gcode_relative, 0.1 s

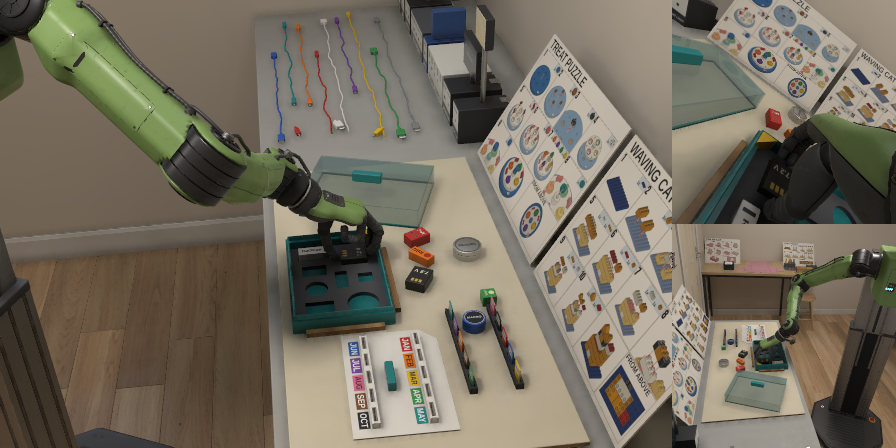R 297 -541 862, 6 -11 -99, 44 -89 13, 52, tips 15 12 125, 24 79 126, 6 78 125, -10 42 56. Base. Camera -925 -1016 1789, 77 32 -55, 35 -94 -5

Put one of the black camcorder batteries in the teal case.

G91 G1 X0.0 Y0.0 Z0.0 A0.0 B0.0 C0.0 S54.6
